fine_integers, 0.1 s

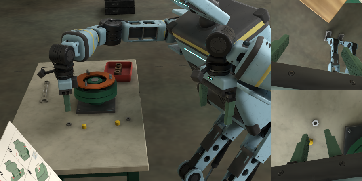R 652 -134 86, -1 0 -100, -27 -96 0, 33. L 362 393 249, 0 0 -100, 0 -100 0, 110. Base. Camera 993 1224 817, -38 -82 -44, -90 43 -2
65214,-13387,8646,31080,-4333,-156,3291,36174,39341,24950,-31411,-7,-50,11000,0,0,0

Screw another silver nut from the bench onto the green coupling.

65491,-13147,6586,31325,-2239,-1,3291,36124,39298,24974,-31416,-5,-57,11000,0,2,0
